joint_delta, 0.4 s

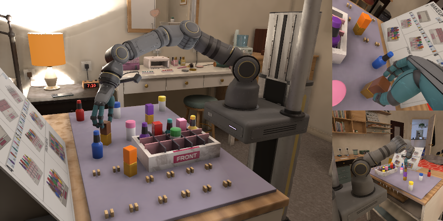R joints 31 59 55 68 -24 43 -38, 632 76 82, 0 0 -100, 69 72 0, 38, tips 13 14 105, 18 65 105, 3 65 105. Torso joints 471. Base. Camera 767 843 377, -38 -87 -32, -92 39 2

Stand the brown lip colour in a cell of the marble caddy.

R501500500501500500500490t500508500i501498500m500498501 B500500500
